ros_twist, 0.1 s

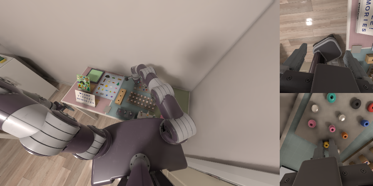R 579 -61 23, 1 -1 -100, -94 -34 0, 15. L 263 445 235, 0 1 -100, 74 -68 0, 94. Base. Camera 8 -8 860, 49 -8 -87, -15 -99 0

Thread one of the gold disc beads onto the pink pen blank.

right_twist: {linear: {x: -0.002, y: 0.001, z: 0.097}, angular: {x: 0.00, y: 0.00, z: 0.00}}
right_gripper: {position: 0.000}
left_twist: {linear: {x: 0.000, y: 0.000, z: 0.000}, angular: {x: 0.00, y: 0.00, z: 0.00}}
left_gripper: {position: 0.094}
cmd_vel: {linear: {x: 0.000, y: 0.000}, angular: {z: 0.00}}
